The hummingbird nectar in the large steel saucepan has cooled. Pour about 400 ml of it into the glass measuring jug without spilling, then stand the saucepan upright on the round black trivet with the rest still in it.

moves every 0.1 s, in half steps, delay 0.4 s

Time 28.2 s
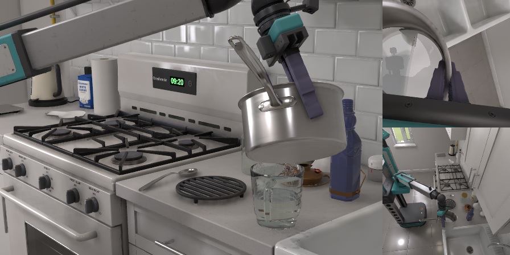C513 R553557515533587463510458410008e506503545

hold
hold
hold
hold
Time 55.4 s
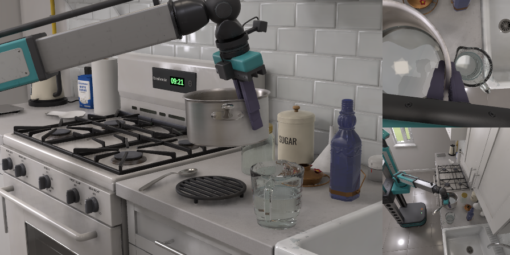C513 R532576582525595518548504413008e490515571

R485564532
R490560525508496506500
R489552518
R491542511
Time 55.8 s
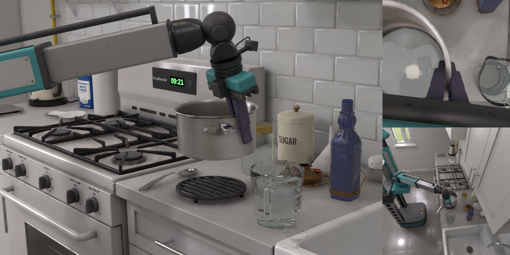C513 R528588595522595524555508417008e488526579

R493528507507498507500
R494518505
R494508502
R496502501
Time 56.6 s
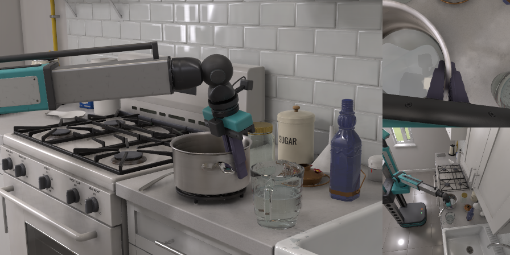C513 R526610602520595525558509419008e487545584

hold
hold
hold
R497502503500500500526
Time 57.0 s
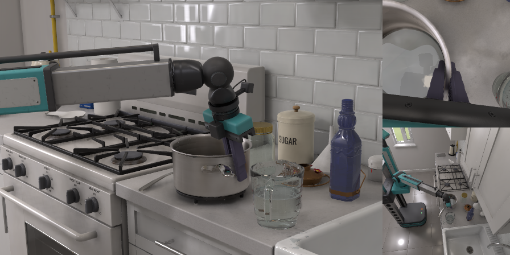C513 R526611602519595525558510419008e487546584

hold
hold
hold
hold
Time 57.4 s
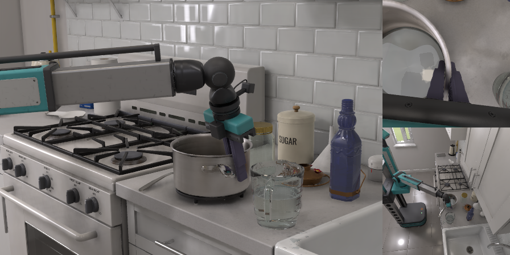C513 R526611602519595525558510419008e488546584

hold
R499498499
R496488496
R495474494
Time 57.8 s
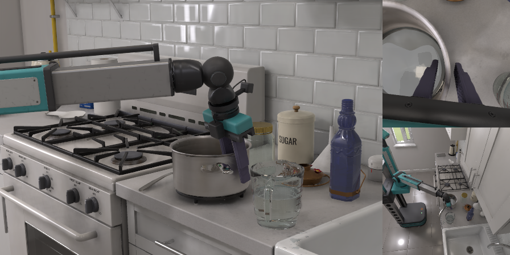C513 R526612602519595524558509419034e487546585

R491456490
R488440484
R486422478
R484414476
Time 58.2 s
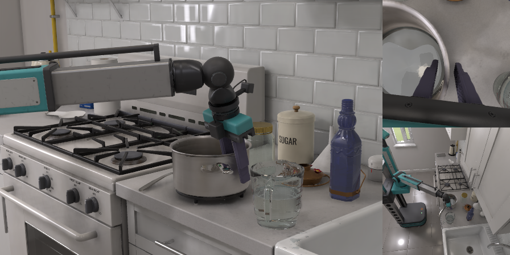C513 R525611602519595525558510419034e487546584

R484410476
R483414478
R486424481
R488436484
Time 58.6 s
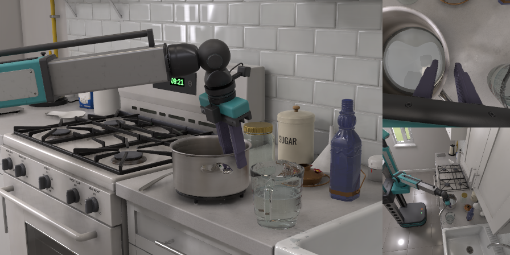C513 R523599599519595525558510419034e485536581

R492454488
R495472491
R497488497
hold
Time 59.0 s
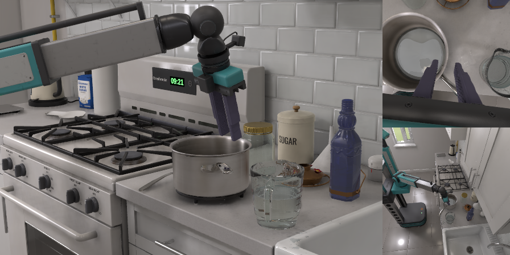C513 R520582594519595525558510419034e482521577

hold
hold
hold
hold
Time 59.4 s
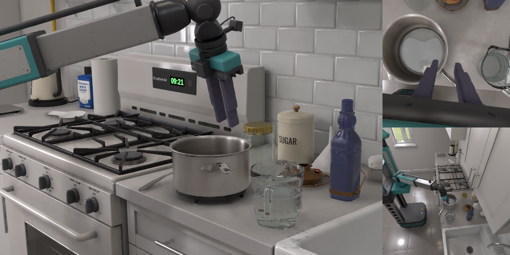C513 R518575592519595525558510419034e481515575

hold
hold
hold
hold
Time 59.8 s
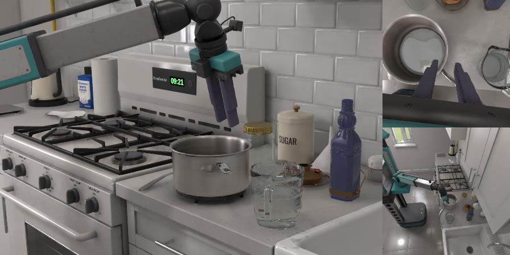C513 R518575592519595525558510419034e481515575

hold
hold
hold
hold
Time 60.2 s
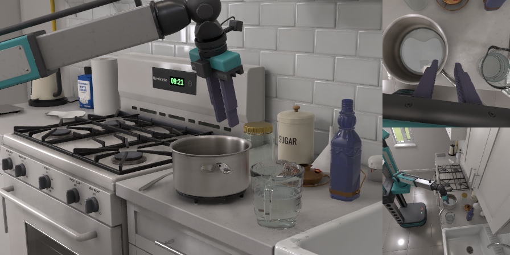C513 R518575592519595525558510419034e481515575

hold
hold
hold
hold
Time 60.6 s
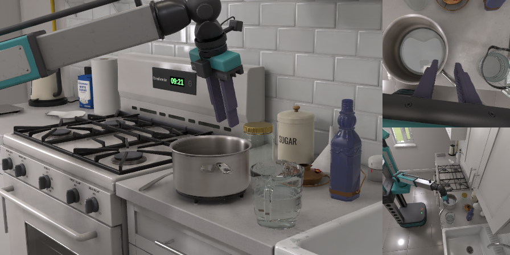C513 R518575592519595525558510419034e481515575

hold
hold
hold
hold
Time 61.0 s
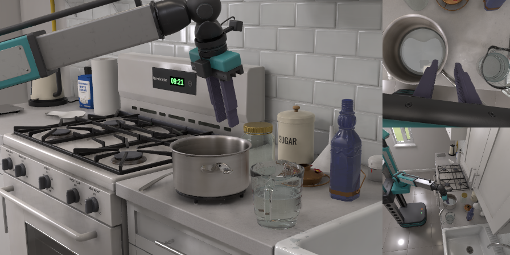C513 R518575592519595525558510419034e481515575

done
